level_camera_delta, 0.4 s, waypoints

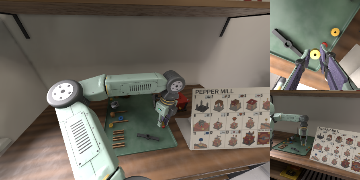R 144 413 299, 1 100 -1, 82 0 57, 23. Base. Camera 494, 0 56 83, 100 0 0

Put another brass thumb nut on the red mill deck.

R530460600501457501495 B500500500
